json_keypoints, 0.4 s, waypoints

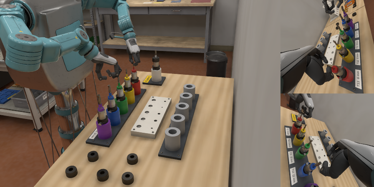R 330 -95 233, 0 0 -100, 82 57 0, 10, tips 17 29 106, 18 65 108, 7 43 74. L 328 205 180, 0 0 -100, -71 70 0, 6, tips 17 -32 107, 18 -62 108, 6 -43 74. Base. Camera 805 -1008 702, -31 83 -47, 95 32 -6
{"right": {"points": [329.3, -95.3, 353.2, 317.5, -104.1, 233.1, 342.2, -86.8, 233.2], "thumb": [17.3, 28.8, 106.2], "index": [17.7, 65.1, 107.8], "middle": [6.5, 43.0, 73.8]}, "left": {"points": [327.6, 205.3, 300.4, 318.5, 214.6, 180.4, 337.1, 196.1, 180.5], "thumb": [17.4, -31.6, 106.6], "index": [18.3, -62.2, 108.0], "middle": [6.2, -43.5, 73.8]}, "base": [0.0, 0.0, 0.000]}

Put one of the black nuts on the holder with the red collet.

{"right": {"thumb": [17.1, 28.8, 106.2], "index": [17.8, 65.3, 107.8], "middle": [6.5, 43.4, 73.5]}, "left": {"points": [330.5, 203.1, 340.6, 321.1, 212.7, 220.6, 340.2, 193.8, 220.6], "thumb": [17.4, -31.7, 106.6], "index": [18.4, -61.6, 107.3], "middle": [6.2, -43.6, 73.7]}, "base": [-0.1, -0.2, 0.000]}
